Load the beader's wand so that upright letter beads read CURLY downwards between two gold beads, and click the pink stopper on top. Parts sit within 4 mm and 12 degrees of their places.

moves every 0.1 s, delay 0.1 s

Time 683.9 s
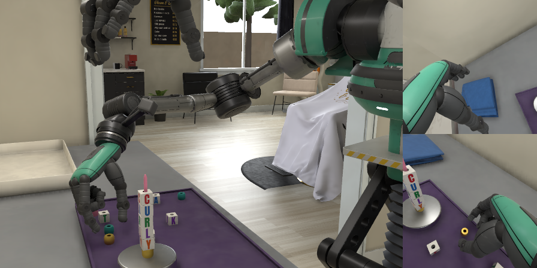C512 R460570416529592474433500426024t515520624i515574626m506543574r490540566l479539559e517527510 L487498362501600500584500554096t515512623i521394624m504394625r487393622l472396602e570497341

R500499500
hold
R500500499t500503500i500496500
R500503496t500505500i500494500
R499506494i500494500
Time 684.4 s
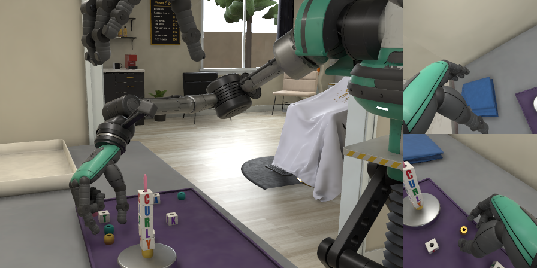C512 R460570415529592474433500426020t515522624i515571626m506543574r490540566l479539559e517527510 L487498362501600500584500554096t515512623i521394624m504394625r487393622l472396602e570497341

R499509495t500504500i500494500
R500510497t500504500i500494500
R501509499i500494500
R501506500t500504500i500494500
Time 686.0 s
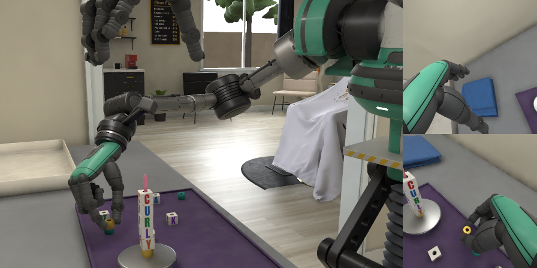C512 R461564412527592472428500431005t515531624i516557625m506544568r490540561l479540555e516525511 L487499362501600500584500554096t515512623i521394624m504394625r487393622l472396602e570497341

R518459483500514500500m500500497r500501497l500500498
R519460482500515500500
R519461480500515500500m500500497r500501498l500501498
R520463480500514500500e489499483
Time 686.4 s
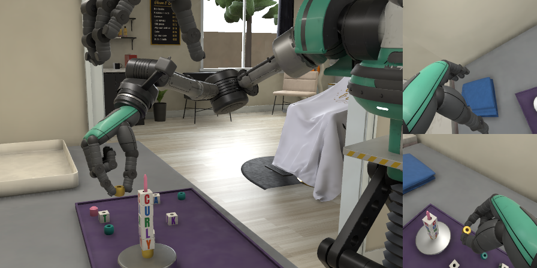C512 R469546405520592467415500448005t515531624i516557625m507544565r490541558l479540553e514524508 L487498362501600500584500554096t515512623i521394624m504394625r487393622l472396602e570497341

R521472479500511500500m500501498r500501498l500501499e489501480
R520482480500508499500e492504479
R516491483500504499500
R511497488t503511497r499501499l500501499
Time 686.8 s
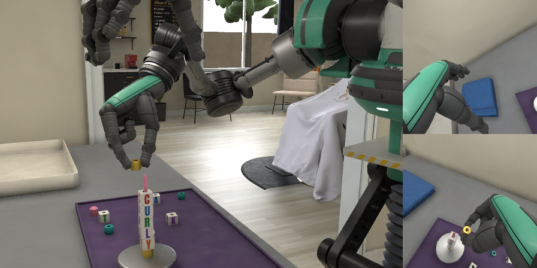C512 R477536396515592464408500461005t515531624i516557625m507545563r490542556l478541551e511525500 L487498362501600500584500554096t515512623i521394624m504394625r487393622l472396602e570497341

R506501494
R502500499
hold
hold
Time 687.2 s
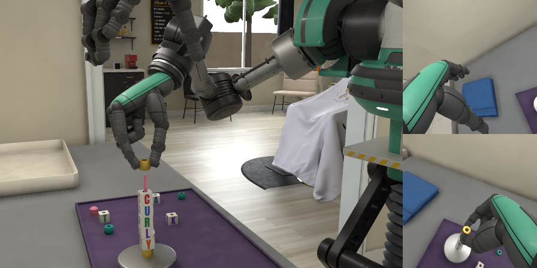C512 R479536394515592464408500461005t516530624i516557625m507545563r490543555l478542550e510526498 L487498362501600500584500554096t515512623i521394624m504394625r487393622l472396602e570497341

R500503500
R500507500
R500509501
R500509501
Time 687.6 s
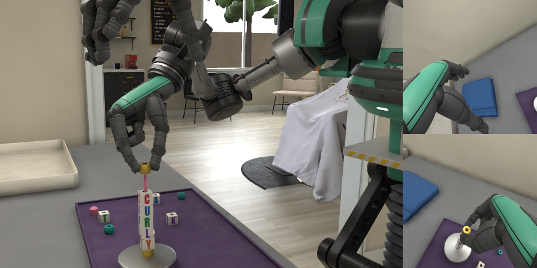C512 R479538394515592464408500461005t516530624i516557625m507545563r490543555l478542550e511526499 L487498362501600500584500554096t515512623i521394624m504394625r487393622l472396602e570497341

R500511500
R500512500
R501511500
R501509500
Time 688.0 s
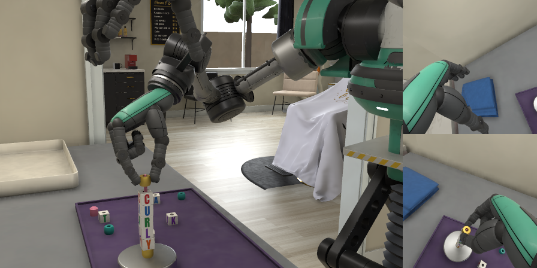C512 R479543394515592464408500461005t516530624i516557625m507545563r490543555l478542550e512528500 L487498362501600500584500554096t515512623i521394624m504394625r487393622l472396602e570497341

hold
R500501500
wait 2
R500500500t501506499i501494499
Rt499500500i500499500
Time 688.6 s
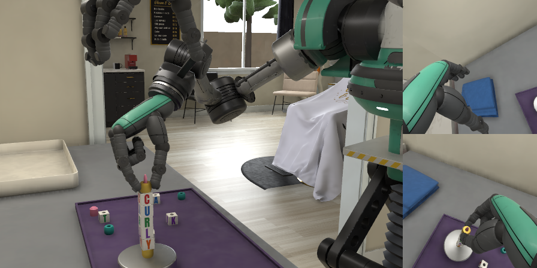C512 R479544394515592464408500461005t516530624i516557626m507545563r490543555l478542550e513528500 L487498362501600500584500554096t515512623i521394624m504394625r487393622l472396602e570497341

R500501500t500499500i500501500
R500500500t500498500i500502500
R500497500
R500493502t500497500i499503500
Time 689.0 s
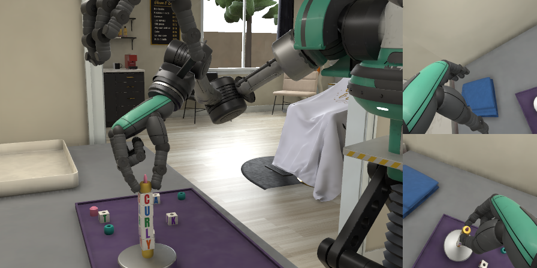C512 R479544394515592464408500461009t516528624i517559626m507545563r490543555l478542550e513528500 L487498362501600500584500554096t515512623i521394624m504394625r487393622l472396602e570497341

R497488509t500492500i499511499m500498503r500499504l500498503
R492487517500499500500t500490500i499514499m500497505l500499503
R486493526500494500500t499494500m500499507r500498507l501498505
R481502531500488500500t499498500m500500506r500499504l501499503
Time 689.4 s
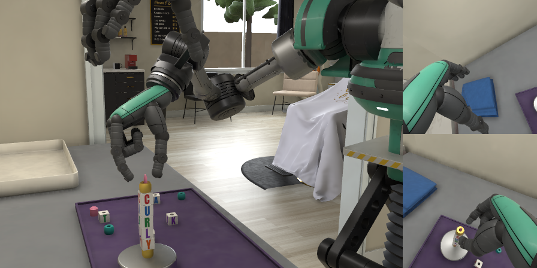C512 R477540399516592465408500460021t516520624i516571625m507542567r490541559l478541553e513524506 L487498362501600500584500554096t515512623i521394624m504394625r487393622l472396602e570497341

R479510531500484500500m500501506l501498503
R480516527500482499500r500500502l501499503
R481519524500482499500
R482519523499482500500r500500502
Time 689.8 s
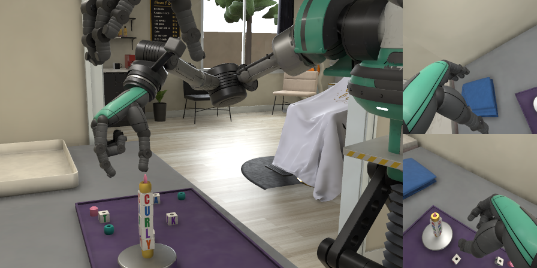C512 R468545412524592470421501439024t515519624i515574625m507543574r490540563l479539557e516519515 L487498362501600500584500554096t515512623i521394624m504394625r487393622l472396602e570497341

R483518523500482501500r500500502l500500501
R483518523500482500500l500500501
R484518522500481500500
R483518522500481500500r500500501
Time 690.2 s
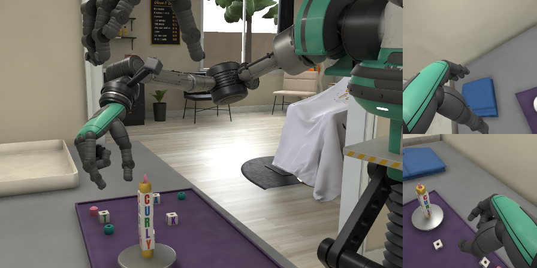C512 R460554423532592477443500418024t515519624i515574625m507543574r490540565l479539559e515520514 L487498362501600500584500554096t515512623i521394624m504394625r487393622l472396602e570497341

R483518522501482500500
R483518522501482500500
R483518523500482501500
R482518525500482501500
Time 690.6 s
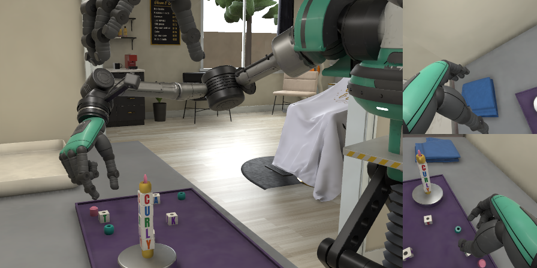C512 R454561432537592486464500407024t515519624i515574625m507543574r490540566l479539559e512522506 L487498362501600500584500554096t515512623i521394624m504394625r487393622l472396602e570497341

R481517526500483500500
R482515525501485500500
R487511520501491500500
R491507514
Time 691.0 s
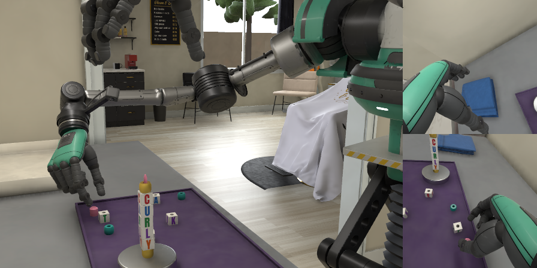C512 R446568442539592494486499401024t515519624i515574625m507543574r490540566l479539559e506520495 L487499362501600500584500554096t515512623i521394624m504394625r487393622l472396602e570497341

R496503508
hold
hold
hold
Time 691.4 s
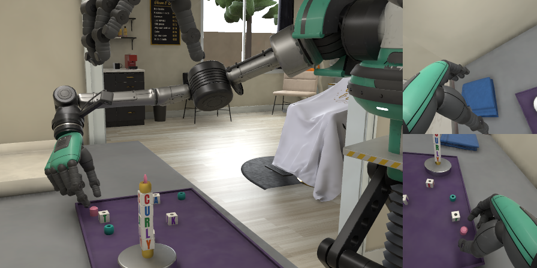C512 R444569445539592495487500401024t515519624i515574625m507543574r490540566l479539559e505519494 L487498362501600500584500554096t515512623i521394624m504394625r487393622l472396602e570497341

R501504497500499501500t500503500i499498500
R502507495t500505500i499496500
R502510495t500505500i500496500
R501511497t500505500i500496500
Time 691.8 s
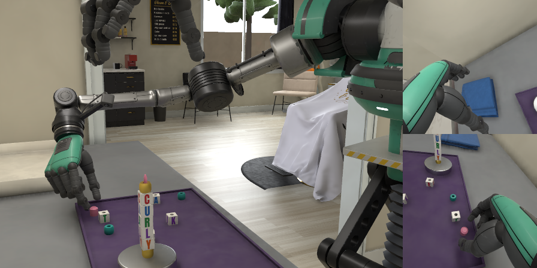C512 R445571444538592495488500401020t515523624i515572625m507543574r490540566l479539559e505520493 L487498362501600500584500554096t515512623i521394624m504394625r487393622l472396602e570497341

R500510499t500504500i500496500
R500506500t500504500i500496500
R500502500t500504500i500496500
Rt500504500i500496500
